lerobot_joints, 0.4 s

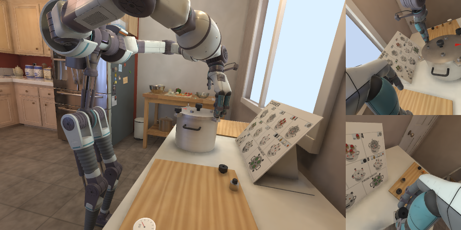R joints 108 31 -111 94 80 -94 140, 708 -147 1071, -4 16 -99, 21 -96 -17, 24, tips 21 35 153, 34 78 155, 8 79 155. L joints 116 59 -113 101 108 -45 -18, 691 253 1150, -1 0 -100, -62 78 0, 37, tips 21 -19 154, 21 -97 155, 9 -55 93. Torso joints 561. Base. Camera 646 -895 1213, -18 96 -24, 98 20 8
{"right_j1.pos": 108.2, "right_j2.pos": 30.9, "right_j3.pos": -111.2, "right_j4.pos": 94.2, "right_j5.pos": 79.9, "right_j6.pos": -94.4, "right_j7.pos": 140.0, "right_grip.pos": 20, "right_thumb_x.pos": 21.4, "right_thumb_y.pos": 34.6, "right_thumb_z.pos": 152.9, "right_index_x.pos": 34.1, "right_index_y.pos": 78.2, "right_index_z.pos": 154.7, "right_middle_x.pos": 8.5, "right_middle_y.pos": 79.3, "right_middle_z.pos": 154.7, "left_j1.pos": 115.9, "left_j2.pos": 59.1, "left_j3.pos": -113.3, "left_j4.pos": 100.6, "left_j5.pos": 108.3, "left_j6.pos": -44.6, "left_j7.pos": -17.7, "left_grip.pos": 31, "left_thumb_x.pos": 21.2, "left_thumb_y.pos": -18.7, "left_thumb_z.pos": 153.6, "left_index_x.pos": 21.3, "left_index_y.pos": -96.7, "left_index_z.pos": 154.9, "left_middle_x.pos": 8.7, "left_middle_y.pos": -54.6, "left_middle_z.pos": 92.6, "t1.pos": 561.3, "forward.pos": 0.0, "left.pos": 0.0, "turn_left.pos": 0.0}

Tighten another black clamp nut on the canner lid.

{"right_j1.pos": 108.3, "right_j2.pos": 32.1, "right_j3.pos": -111.3, "right_j4.pos": 96.1, "right_j5.pos": 77.2, "right_j6.pos": -91.9, "right_j7.pos": 133.2, "right_grip.pos": 23, "right_thumb_x.pos": 20.6, "right_thumb_y.pos": 32.9, "right_thumb_z.pos": 153.0, "right_index_x.pos": 34.3, "right_index_y.pos": 79.8, "right_index_z.pos": 154.8, "right_middle_x.pos": 8.4, "right_middle_y.pos": 81.0, "right_middle_z.pos": 154.4, "left_j1.pos": 115.9, "left_j2.pos": 59.1, "left_j3.pos": -113.3, "left_j4.pos": 100.6, "left_j5.pos": 108.3, "left_j6.pos": -44.7, "left_j7.pos": -17.7, "left_grip.pos": 31, "left_thumb_x.pos": 21.2, "left_thumb_y.pos": -18.8, "left_thumb_z.pos": 153.6, "left_index_x.pos": 21.3, "left_index_y.pos": -96.4, "left_index_z.pos": 154.9, "left_middle_x.pos": 8.7, "left_middle_y.pos": -54.3, "left_middle_z.pos": 92.5, "t1.pos": 561.1, "forward.pos": -0.2, "left.pos": -0.1, "turn_left.pos": 0.0}
